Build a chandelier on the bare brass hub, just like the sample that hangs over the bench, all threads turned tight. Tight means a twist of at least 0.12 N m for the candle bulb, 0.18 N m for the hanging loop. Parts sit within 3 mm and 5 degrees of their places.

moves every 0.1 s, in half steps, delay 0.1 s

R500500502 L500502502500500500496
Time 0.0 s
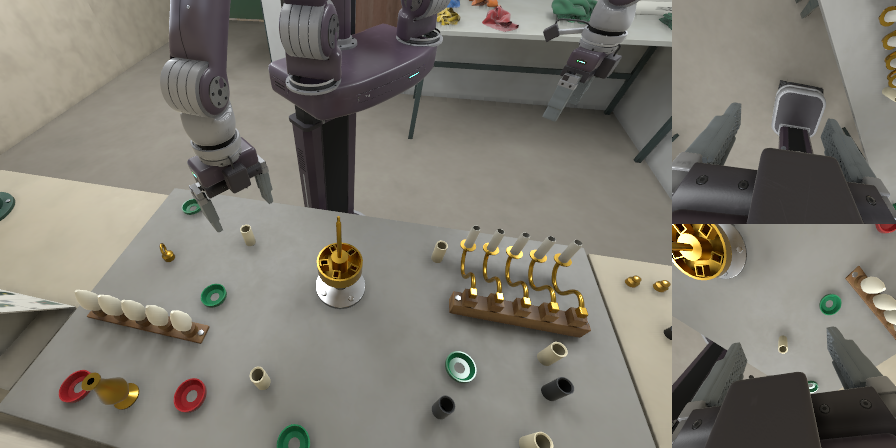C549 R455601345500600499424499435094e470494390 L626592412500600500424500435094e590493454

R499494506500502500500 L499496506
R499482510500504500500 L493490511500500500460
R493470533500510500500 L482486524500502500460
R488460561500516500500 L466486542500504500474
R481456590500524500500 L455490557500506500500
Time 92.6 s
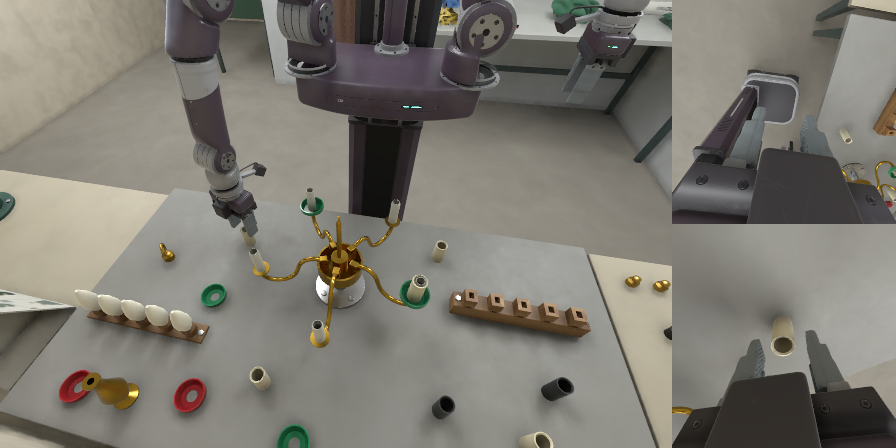C549 R437652376500600501416500554049e447529392 L629585414500600500474500403042e583479427

R502520502
hold
hold
hold
hold
R500502500500500500460
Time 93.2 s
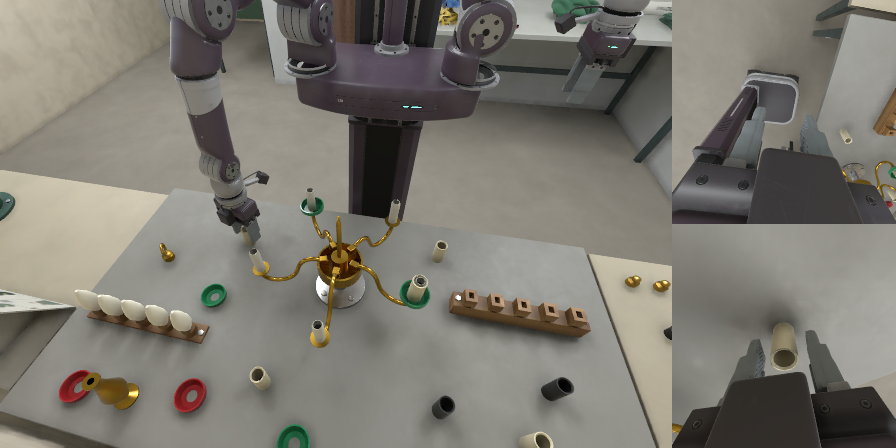C549 R437656376500600500416500554049e446533391 L629585414500600500474500403042e583479427

R500502500500500500460
R500502500498500500466
hold
R500494502
R502482502
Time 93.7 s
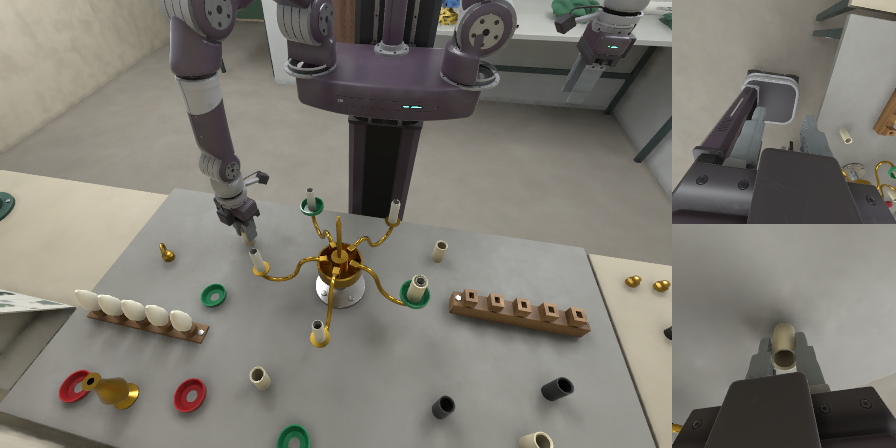C549 R437656376500600500416500554026e446533391 L629585414500600500474500403042e583479427

R512460501500496500500
R530436501500492500500
R551416503500486498500
R567406503500480498500
R579402502500474498500
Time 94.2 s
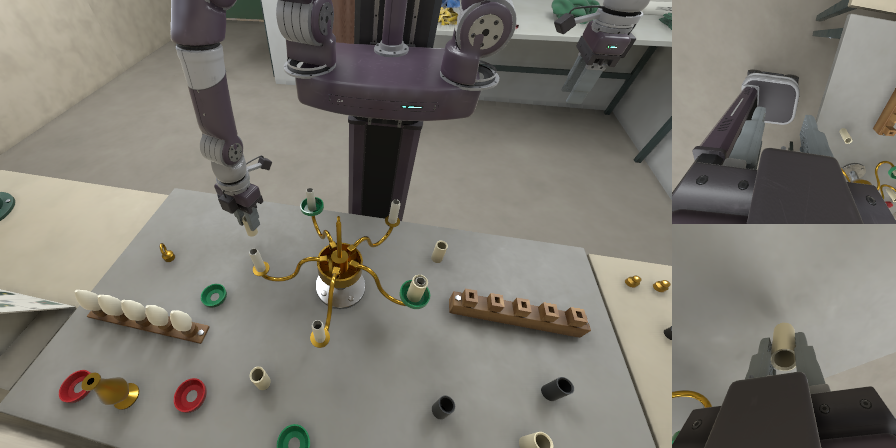C549 R441646376499600499414500550026e452520394 L629585414500600500474500403042e583479427

R585404504500470498500
R591408503500466498500
R595414505500464498500
R593422503500464498500
R589436503500464496500
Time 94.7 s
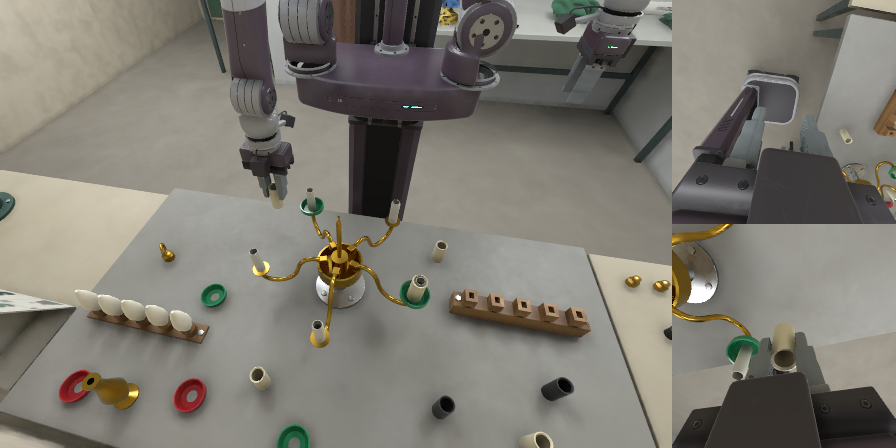C549 R465618377499600497403500523026e472498404 L629585414500600500474500403042e583479427

R573456503500470496500
R551480503500478498500
R526496501500488498500
R510502501
hold
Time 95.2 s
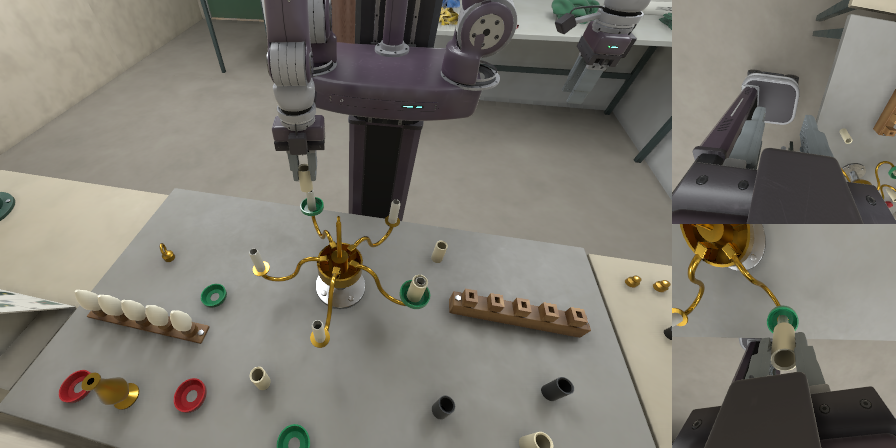C549 R481608377500600496400500501026e481491412 L629585414500600500474500403042e583479427

hold
R499508508
R499514514
R500520518500498498500
R500522518
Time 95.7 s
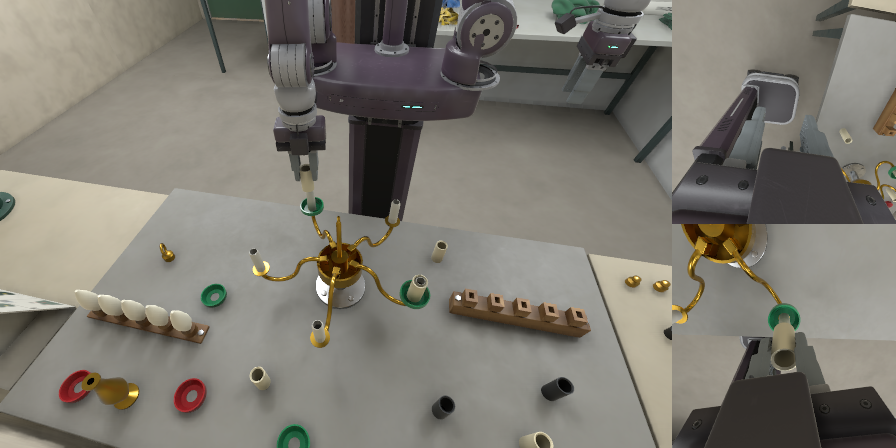C549 R482610379501600496400501501026e481491412 L629585414500600500474500403042e583479427

R499520512
R500516504
R500512500
R500510500
R498510500
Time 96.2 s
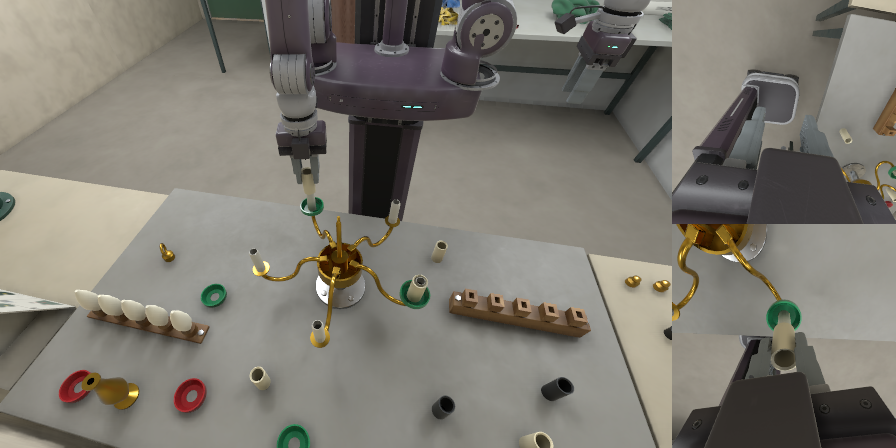C549 R482614381502600497400502500026e481494410 L629585414500600500474500403042e583479427

R498508500
R500506500
hold
hold
hold
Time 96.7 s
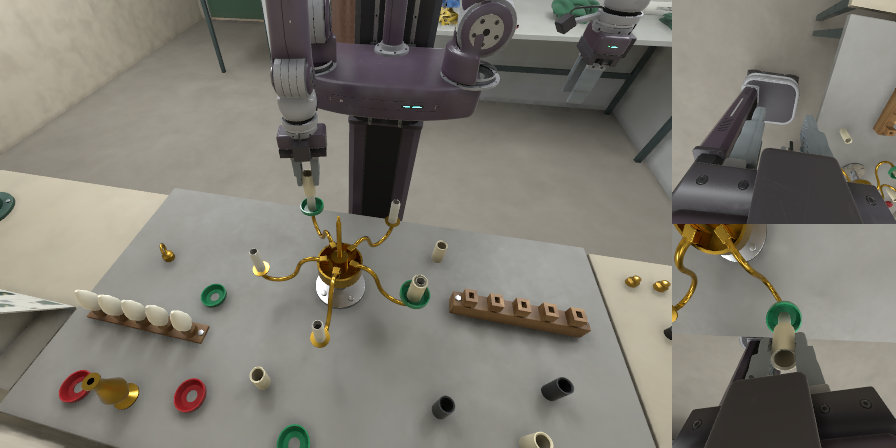C549 R482615381502600497400502500026e481494409 L629585414500600500474500403042e583479427

R498512500
R498522500
R500536500
R500546500
R500548500
R500542500
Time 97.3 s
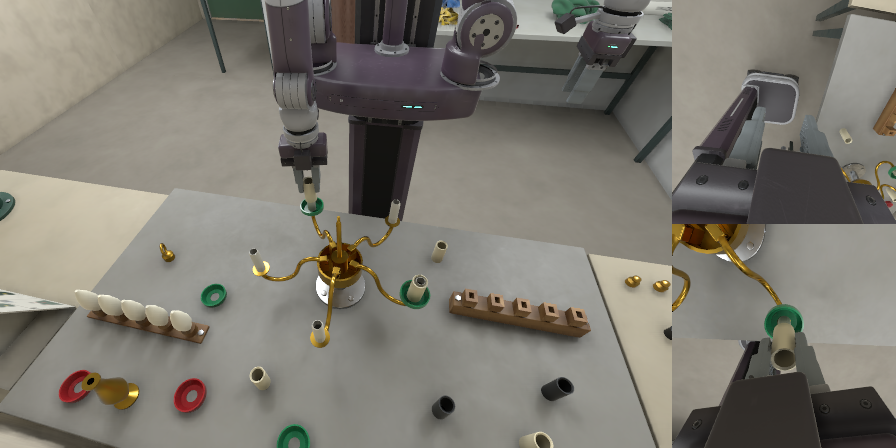C549 R482620381502600497400502500026e481499404 L629585414500600500474500403042e583479427

R500530500
R500520500
hold
hold
hold
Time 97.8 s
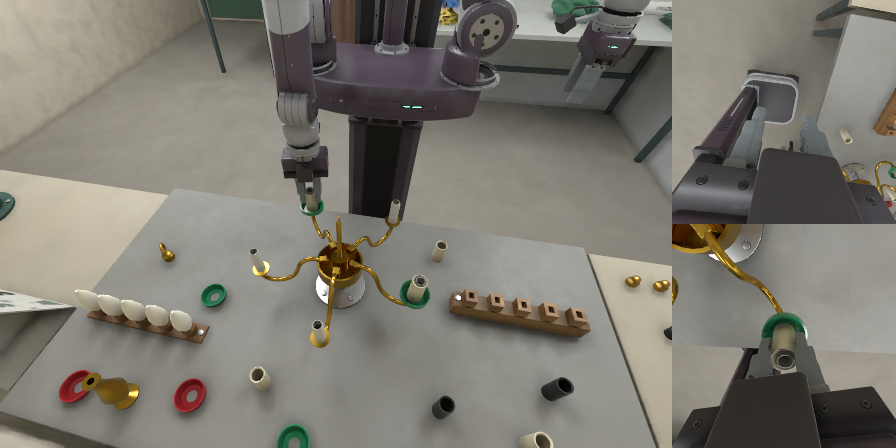C549 R482628380502600497400502500026e481505400 L629585414500600500474500403042e583479427

R498504500500500500516
hold
hold
R500502502
R500500502
R498488502
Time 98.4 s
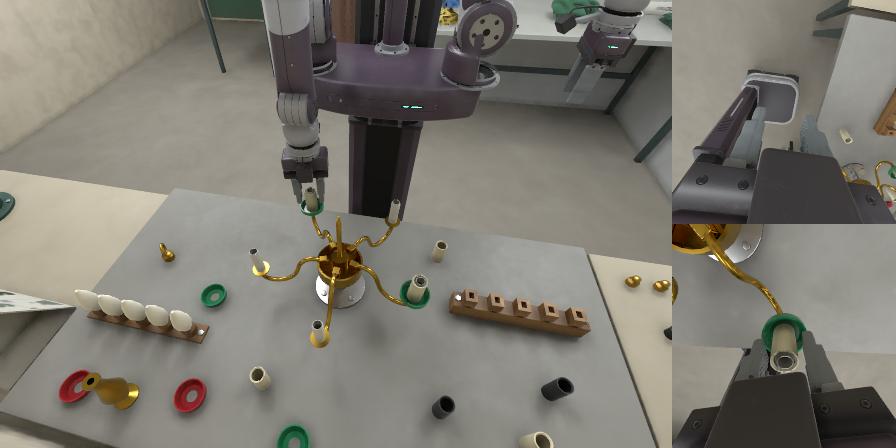C549 R482628380502600497400502500042e481505400 L629585414500600500474500403042e583479427

R496472500
R488452499502506500500
R473442493502512500508
R436462478502526500500
R400492462502536500514
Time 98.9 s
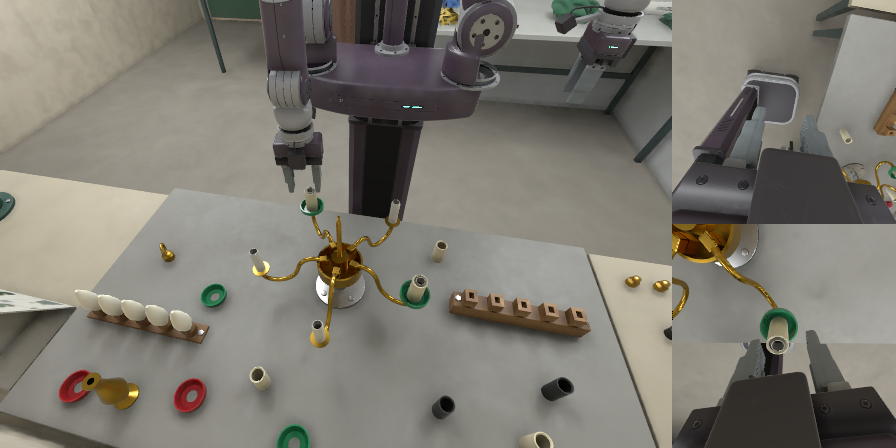C549 R480619380502600497400502504049e480497405 L629585414500600500474500403042e583479427

R380520447502540500500
R381538439502536502511
R389552435502530502500
R397558430502524504504
R404564425500520504500
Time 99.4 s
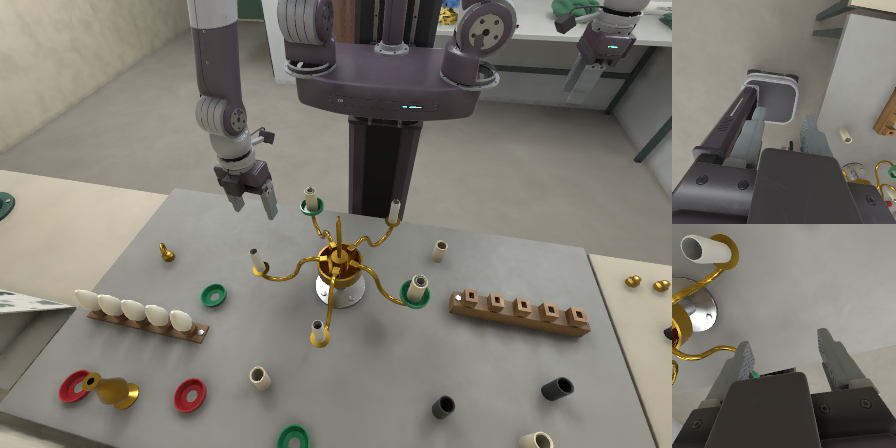C549 R450625364503600499407503536078e462506397 L629585414500600500474500403042e583479427

R412568420500514504500
R420574417500510504500
R425578415500508504500
R438580422
R451576432498504502500
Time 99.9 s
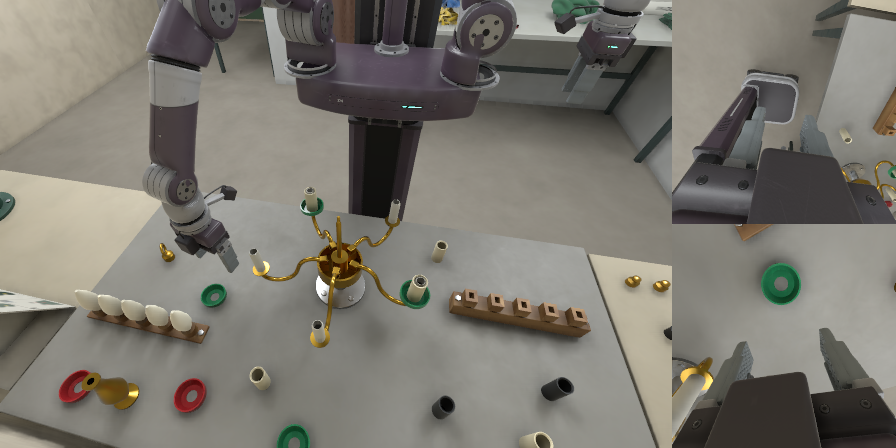C549 R429642343501600501411500545078e450531384 L629585414500600500474500403042e583479427

R469560455
R484542477
R493522491496500502500
R498510498
hold
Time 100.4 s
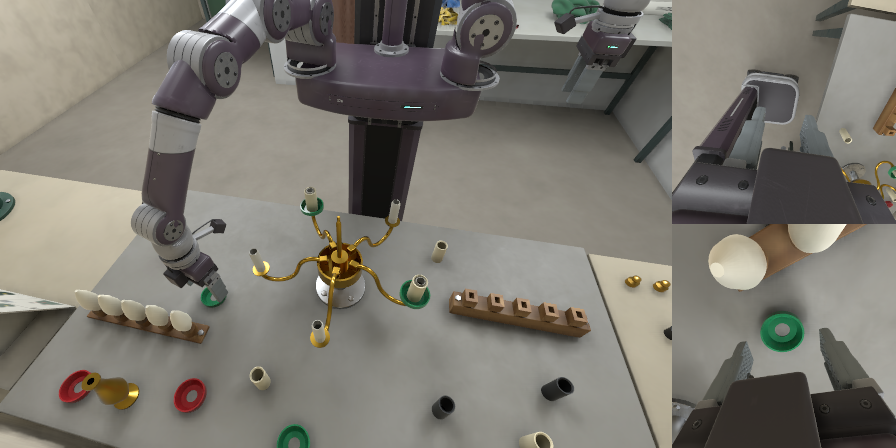C549 R423653334501600501411500546078e446550380 L629585414500600500474500403042e583479427

hold
R502510502
R502522502
R502536502
R502544502
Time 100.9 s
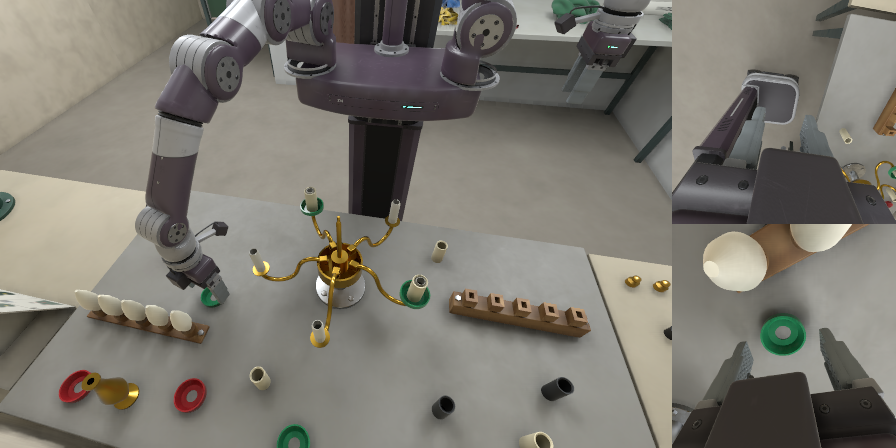C549 R424655334500600500411500546078e446552380 L629585414500600500474500403042e583479427

R502540502
R502528502
R500514502
hold
hold
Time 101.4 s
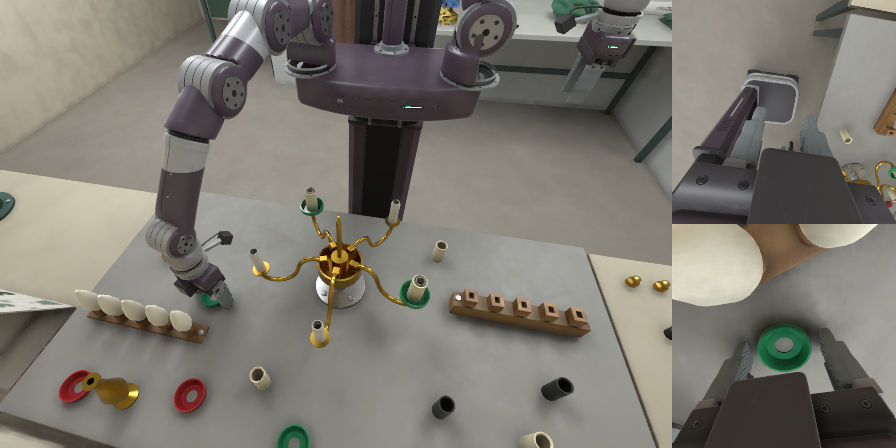C549 R424663334500600500411500546078e447560380 L629585414500600500474500403042e583479427

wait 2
R500502500500500500460
R500502500500500500460
R502500502500500500460
R500500502500500500490
R500498502500500500490
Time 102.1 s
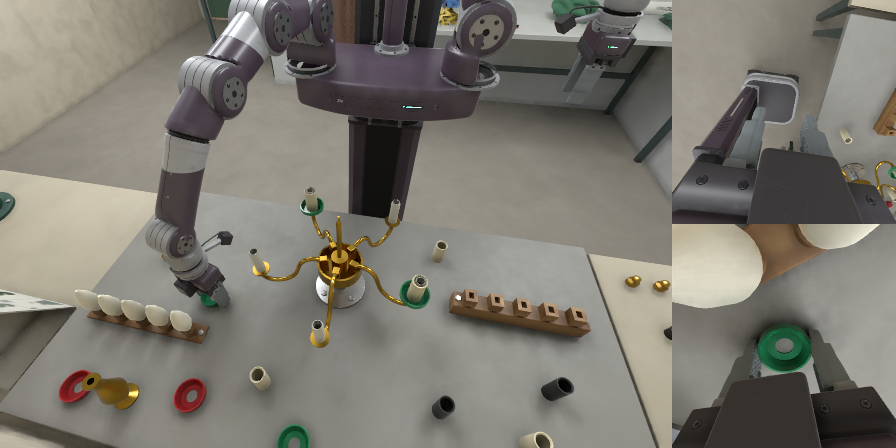C549 R424663334500600500411500546056e447560380 L629585414500600500474500403042e583479427

R500490500500500500490
R504476498500498500500
R513452489500496500500
R524432478500492500500
R537414470500488500500
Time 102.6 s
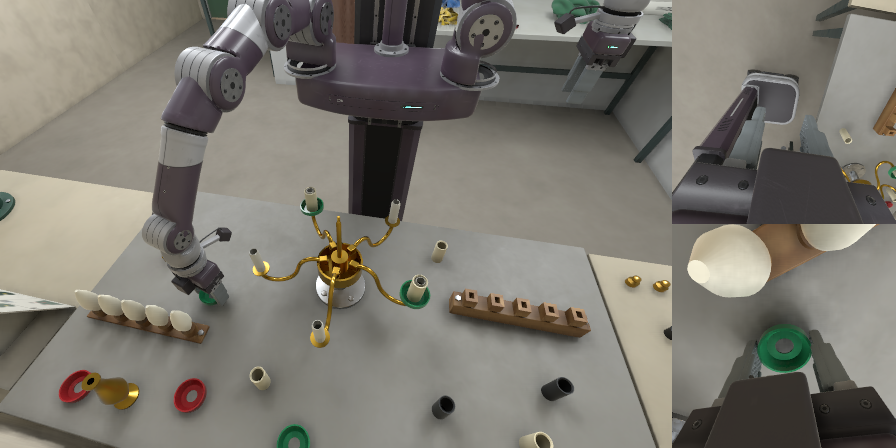C549 R425658333500600500411500545056e447555379 L629585414500600500474500403042e583479427

R547404467500486500500
R555396470500484500500
R560398480502484498500
R568402493502484498500
R571408507502484498500
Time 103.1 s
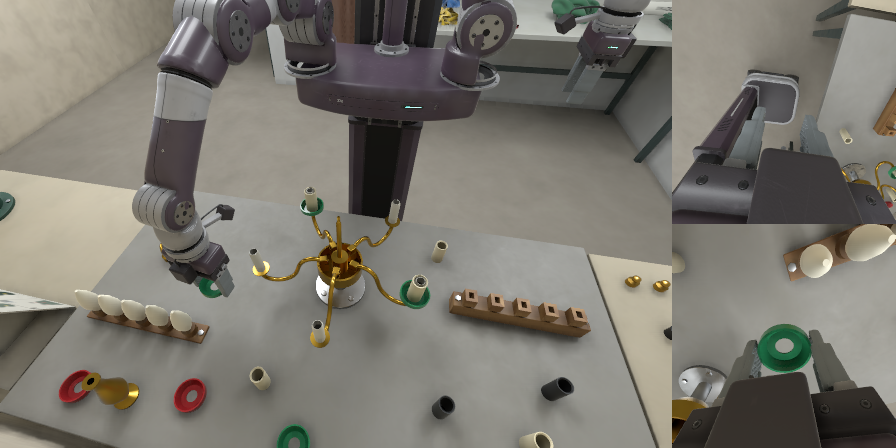C549 R437633326499600499406500534056e456535378 L629585414500600500474500403042e583479427

R568422521502486500500
R561438528502490500500
R545464528502494498500
R528486519502496498500
R513500511
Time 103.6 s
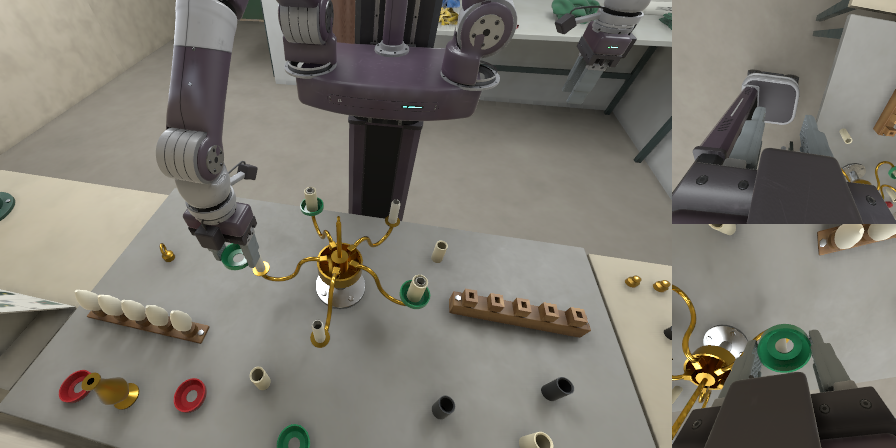C549 R453615330499600499403500524056e466516384 L629585414500600500474500403042e583479427

R504500504
hold
hold
hold
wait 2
R500500504
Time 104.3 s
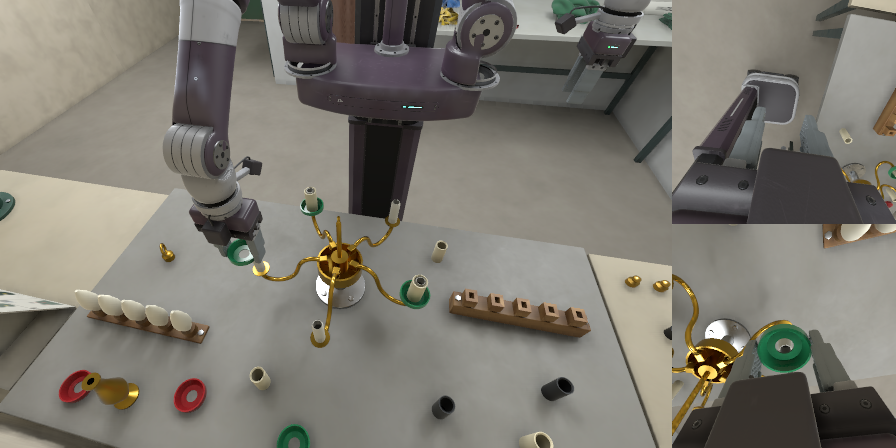C549 R455615332500600500403500523056e467515384 L629585414500600500474500403042e583479427

hold
hold
hold
R503508512
R506516522
R509522527502500498500
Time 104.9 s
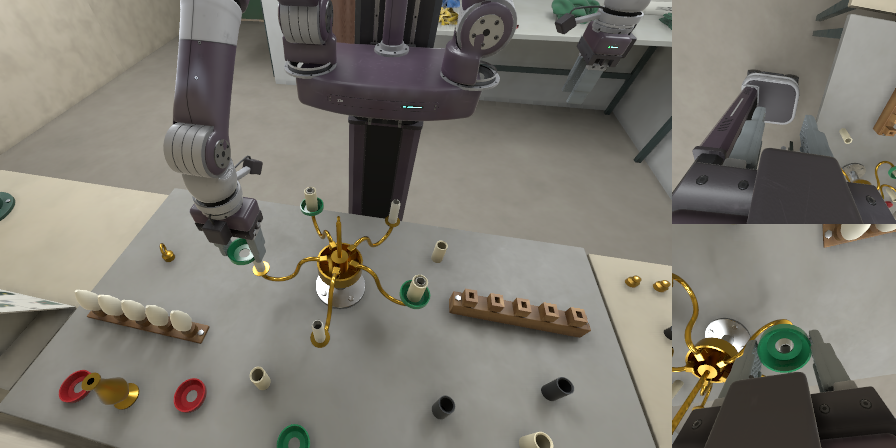C549 R455615333500600500403500523056e467515384 L629585414500600500474500403042e583479427

R509524525
R506522516
R503516508
R500512504
R500510502
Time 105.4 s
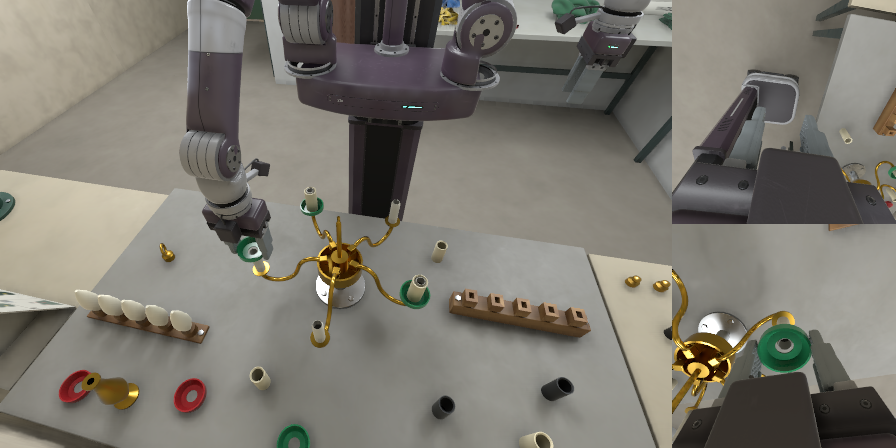C549 R457620337501600501403501523056e467516385 L629585414500600500474500403042e583479427

R500508502
R500506502
hold
hold
R498502502
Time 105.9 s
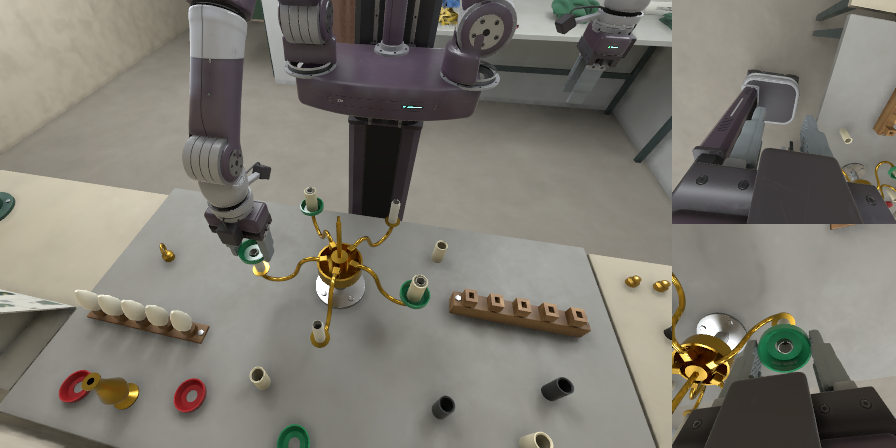C549 R457622337501600501403501523056e467517384 L629585414500600500474500403042e583479427

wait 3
R500512502
R502524502
R502538502
R502546502
R502548502
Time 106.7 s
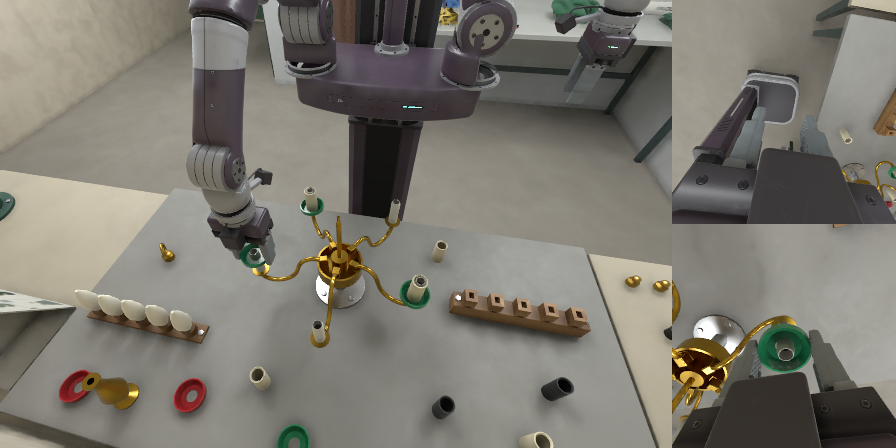C549 R457626337501600502403501523056e467520383 L629585414500600500474500403042e583479427

R502544502
R500534502
R500522502
R500510502
hold
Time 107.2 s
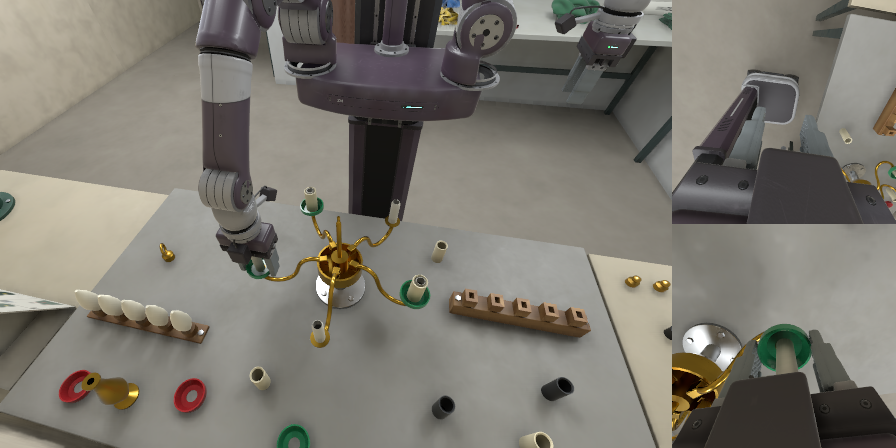C549 R457636337501600501403501523056e466527380 L629585414500600500474500403042e583479427

hold
R500504502500500500514
hold
R500502502
hold
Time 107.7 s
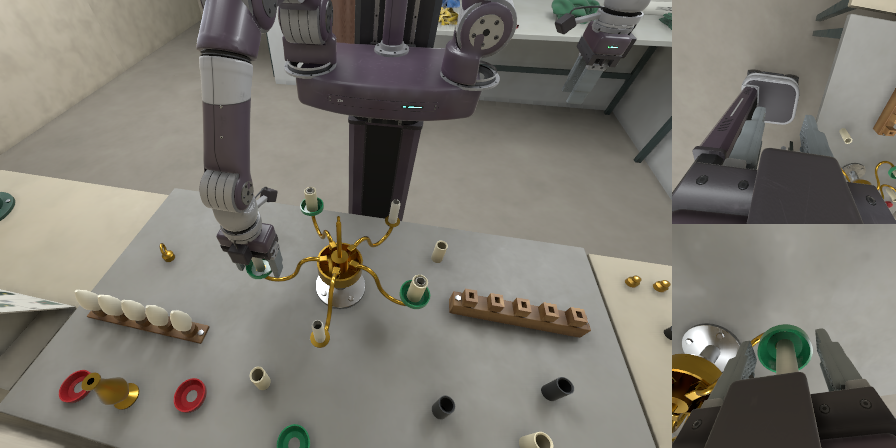C549 R457637337501600501403501523070e466527380 L629585414500600500474500403042e583479427

R500492502
R500480502
R496464519500502500500
R489454551500504500500
R480456586500510500497
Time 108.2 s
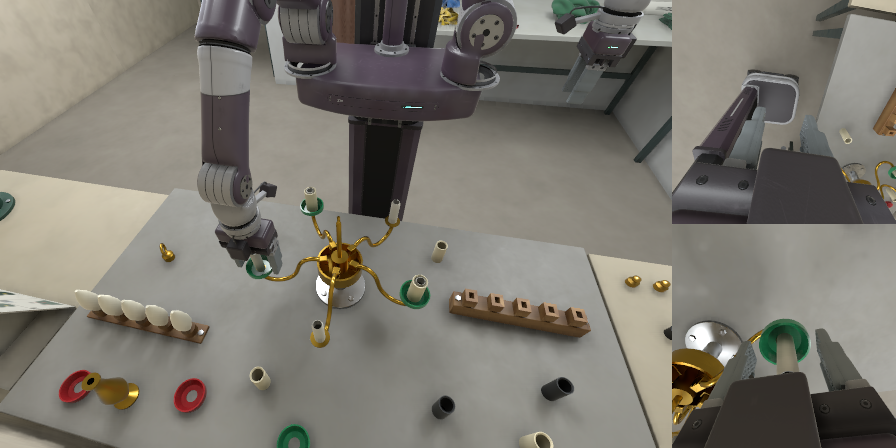C549 R457632338501600501403501523070e466523381 L629585414500600500474500403042e583479427

R473468613500516500500
R464480626502522500500
R458490629502526500500
R452494627502530500494
R448496626502536502500
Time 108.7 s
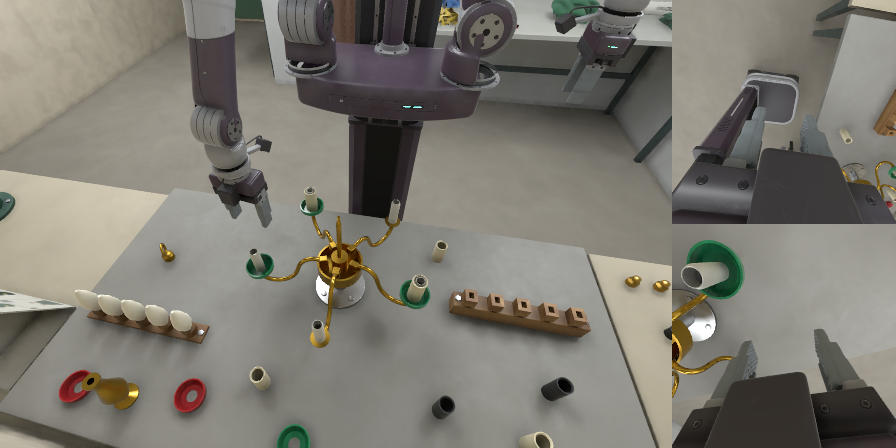C549 R449625365501600500408501538067e461508396 L629585414500600500474500403042e583479427

R440498621502542502497
R433500617502546502500
R422500610502550502497
R414500603502552502500
R405502594502552502500
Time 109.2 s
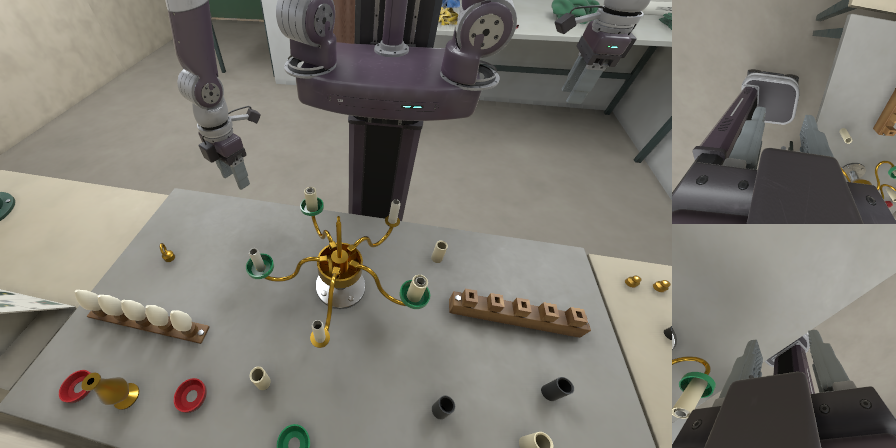C549 R435624393501600500425501566055e448502413 L629585414500600500474500403042e583479427

R394502585502550502500
R387502573502544502500
R382504564502538502500
R375504557502534502500
R372504551502528502500
